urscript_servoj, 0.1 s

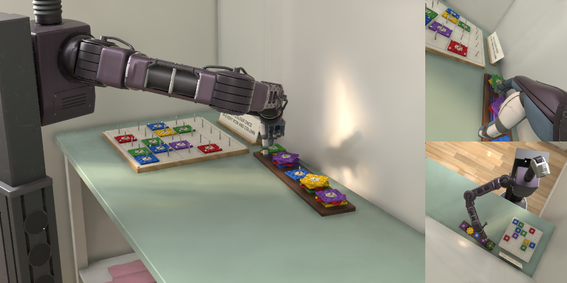R joints 72 65 -89 92 88 -38 -10, 527 -271 79, 0 0 -100, 82 57 0, 69, tips 12 -1 104, 20 80 105, 5 80 105, -9 34 55, -18 33 50. Torso joints 669. Base. Camera -774 -1384 717, 66 67 -34, 71 -70 -1
servoj([1.2504, 1.1298, -1.5543, 1.6055, 1.5322, -0.6638, -0.1757])
rq_move(38)
set_thumb([0.012, -0.001, 0.104])
set_index([0.020, 0.080, 0.105])
set_middle([0.005, 0.080, 0.105])
set_ring([-0.009, 0.034, 0.055])
set_little([-0.018, 0.033, 0.050])
set_torso([0.669])
set_base([0.000, 0.000, 0.0000])

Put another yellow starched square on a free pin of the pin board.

servoj([1.2486, 1.1993, -1.5511, 1.5076, 1.6750, -0.6592, -0.3270])
rq_move(37)
set_torso([0.668])
set_base([0.000, 0.000, -0.0001])
